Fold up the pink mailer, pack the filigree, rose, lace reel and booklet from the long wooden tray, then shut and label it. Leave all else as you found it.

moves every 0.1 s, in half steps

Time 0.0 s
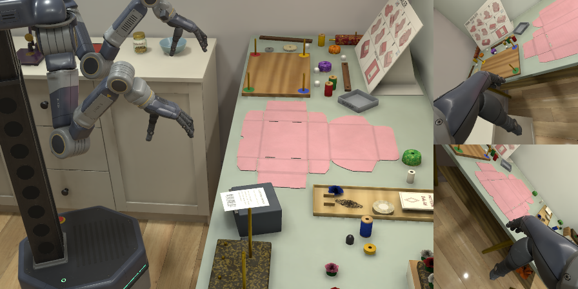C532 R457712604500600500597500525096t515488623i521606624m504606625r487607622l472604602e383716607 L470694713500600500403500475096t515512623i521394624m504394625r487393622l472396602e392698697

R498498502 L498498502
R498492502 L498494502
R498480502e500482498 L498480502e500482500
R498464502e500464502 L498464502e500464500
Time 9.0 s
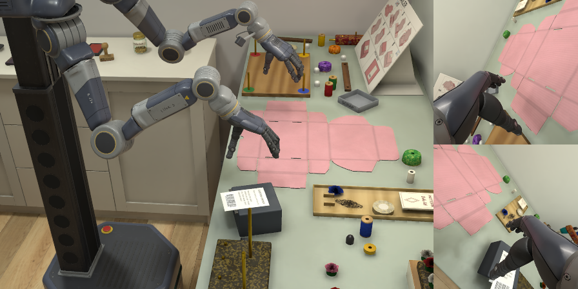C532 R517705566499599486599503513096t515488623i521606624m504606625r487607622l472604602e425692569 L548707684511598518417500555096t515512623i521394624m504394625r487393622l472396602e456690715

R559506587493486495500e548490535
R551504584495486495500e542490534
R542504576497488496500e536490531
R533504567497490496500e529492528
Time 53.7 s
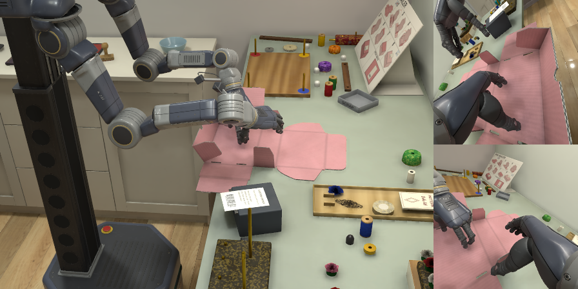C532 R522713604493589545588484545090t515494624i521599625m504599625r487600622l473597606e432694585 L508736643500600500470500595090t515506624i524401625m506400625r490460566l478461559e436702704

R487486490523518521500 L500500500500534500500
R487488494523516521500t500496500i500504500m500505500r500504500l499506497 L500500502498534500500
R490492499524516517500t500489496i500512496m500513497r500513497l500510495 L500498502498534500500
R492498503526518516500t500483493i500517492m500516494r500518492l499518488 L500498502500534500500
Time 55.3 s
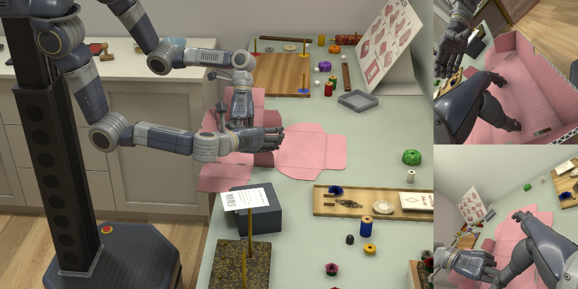C532 R519713609512524596598512485096t515463606i521630607m504631608r487631604l469624585e417702594 L509739643501600498515502599090t516507624i524401625m507402624r490460566l478461559e448696703

R503564510524518505500 Lt498498501
R503572506518516504500 Lm498498502
R491546507510510501500 Lt498497501
R475506507 Lm498497502
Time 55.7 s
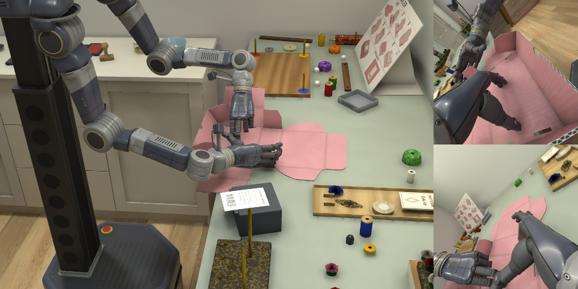C532 R518723611521514597596516477096t515463606i521630607m504631608r487631604l469624585e412703597 L509739643501600498515502599090t516506625i524401625m507402625r490460566l478461559e448696703

R463480507499500494500
R455472508497496490500 Lt497497500m498497502
R447476507496492485500r500497502 Lm498497502
R439482506496490483500r500495504
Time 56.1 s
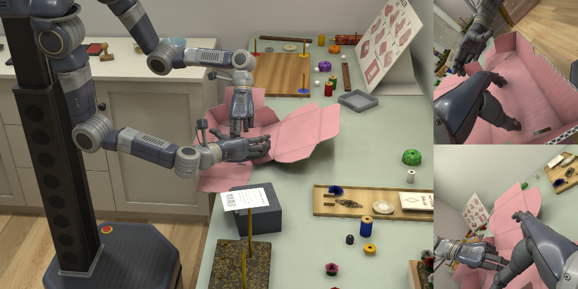C532 R508718612519514597598507480096t515463606i521630607m504631608r488635601l469624585e404705599 L509739643501600498515502599090t516506624i524401625m507401625r490460566l478461559e448696703

R432492507498488484500r500494504 Lm498497502
R432502507498488484500r499493505
R437512506498488486500r499493505 Lm497496501
R441520506498490486500r499493505
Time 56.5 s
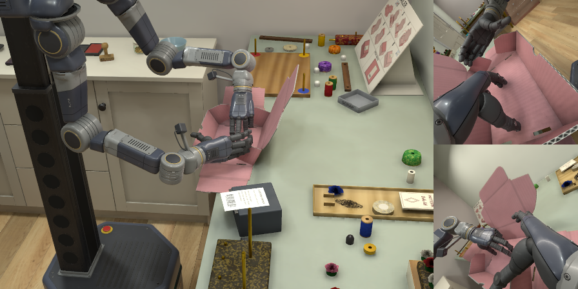C532 R494719613513514598599494488096t515463606i521630607m504631608r489632603l469624585e396706601 L509739643501600497515502599090t515506624i524401625m506401626r490460566l478461559e448696703

R451526508498494484500
R461530507499496480500r498495504
R477534505499498474500
R492534503498500469500t500504504i500495504m500495504r498494505l502496505 Lm498496501
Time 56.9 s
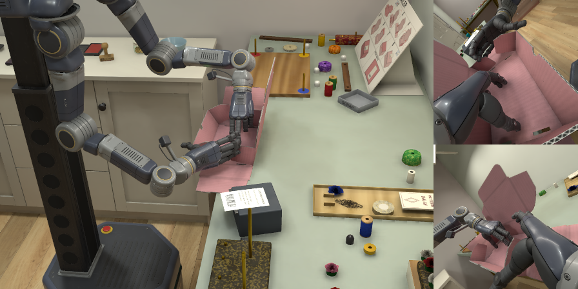C532 R487725614513513598596475490096t515463606i521630607m504631608r490629606l469624585e392706602 L508739643501600498515502599090t515506624i524401625m506401625r490460566l478461559e448696703

R502532502496506469500t500511509i500487510m500487510r498488509l502489511 Lt497497501
R507528505496512471500t500512509i500487510r498488510l502489511
R509520509499516480500t500510507i500488509m500488509r498488509l501488510
R511510510499518490500t500504504i500488508m500488508r497487508l500495504
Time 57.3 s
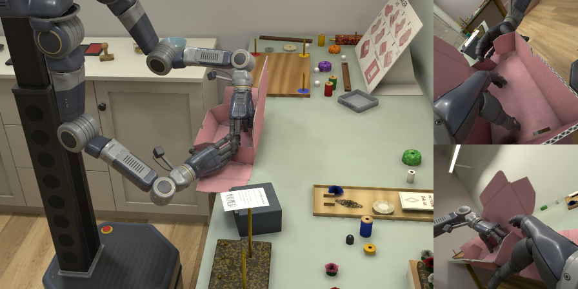C532 R489729615526512596588456482096t516474615i521616618m504617619r490618615l472609599e393706602 L508739643501600498515502599089t515506625i524401625m506401625r490460566l478461559e448696703

R511504506498512498500t500495497i500494504m500496503r497494504l500499500 Lm499495501
R512500502t500498498i500500499m500502498
R512498498502502502500r498499500 Lt498497500
R511498493t499508504i500498501m500498501r498493503l499498502
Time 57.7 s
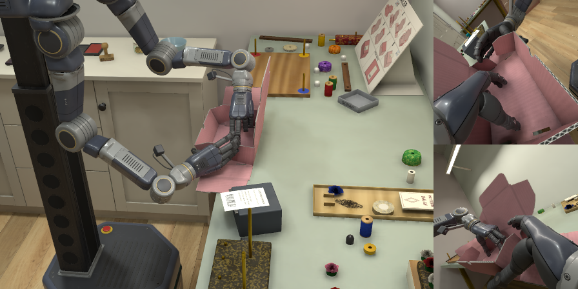C532 R491728615529513595587455479096t516472614i521613619m504616619r490615617l473607600e392706602 L508739643501600498515502599089t514505625i524401625m506401625r490460566l478461559e448696703

R511500491i500496502m500496502 Lt498498499
R511500491
R511498491t500505502i500496502m500497502r497494503l500498501
R511498491m500497502r497495502
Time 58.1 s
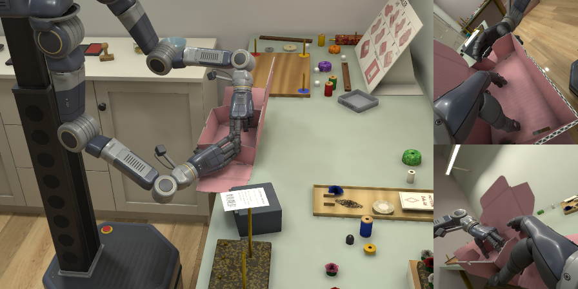C532 R492727614530512595586454479096t515479617i521608622m504612622r490610620l472605602e393706602 L508739643501600498515502599090t515506624i524401625m506400625r490460566l478461559e448696703

R511498493t501503501i500497501r497495502l500498501 Lt499498501
R511500495t500504502i500497501m500497501r497495501l500498501
Ri500497501m500497501r497495501
Lt499497501
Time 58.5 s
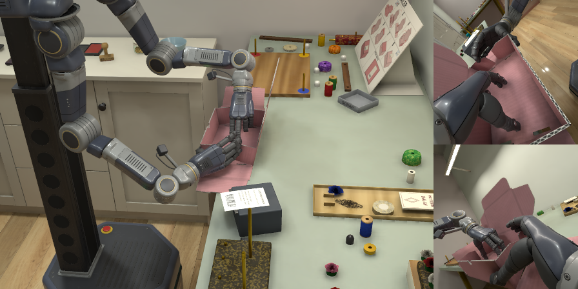C532 R493726613530512595586454479096t514483619i521604624m504608624r490606621l472602603e395706601 L508739643501600498515502599090t515506624i524401625m506401625r490460566l478461559e448696703

Rt501502501i500499501
Rt501505502i500497502m500496501r497494501l500497502
hold
R504506501t501505502m500497501r497494501 Lm499495500
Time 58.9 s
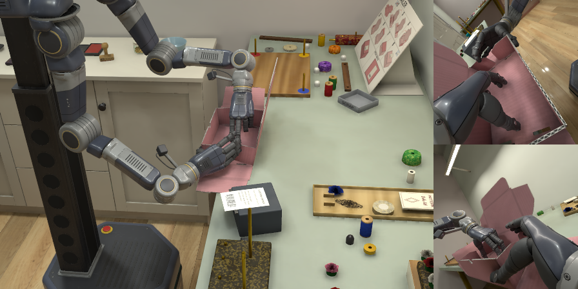C532 R493726613530512595586454479096t514485620i521602625m504604625r490603621l472600604e395706601 L508739643501600498515502599090t515506625i524401625m506401625r490460566l478461559e448696703

R504510501t501505502i500497501m500497501r497495501l500498501 Lt499498500
R506512501
R506512501
Ri500499500r496496500l500499501 Lm499495501
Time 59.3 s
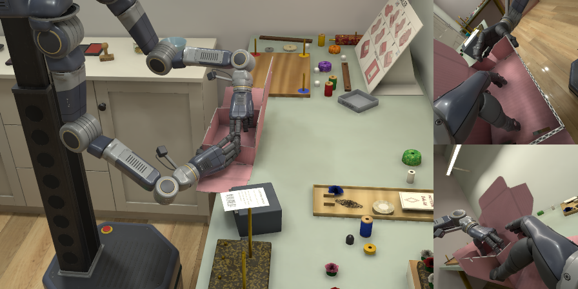C532 R493727613530512595586454479096t516488622i521600626m504602626r491601621l472599605e395706601 L508739643501600498515501599090t515506624i524401625m506401625r490460566l478461559e449696703

hold
Rt499500500i500501500
Rt499498500i500502500m500501500r496498501
R506510501t499497499i500502499 L498518502
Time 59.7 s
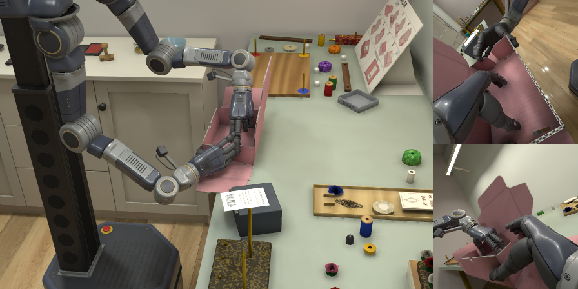C532 R493727613530512595586454479096t516486622i521601626m504602626r492599621l473598606e395706601 L508739643501600498515501599090t515506624i524401625m506400625r490460566l478461559e449696703

L498498500
R506512501t499499499i500502499 L498472500t500494500i500505500m500503501
L500432502498498500500t501488500i500513500m501510500
R502514500 L499406510492496499500t501489500i500513500
